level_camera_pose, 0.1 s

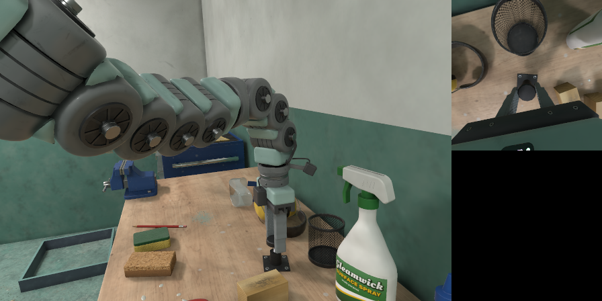R 92 374 624, 0 100 0, 22 0 -97, 40. Base. Camera 434, -2 23 97, 100 7 0
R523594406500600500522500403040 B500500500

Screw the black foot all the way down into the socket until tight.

R523594406500600500472500404031
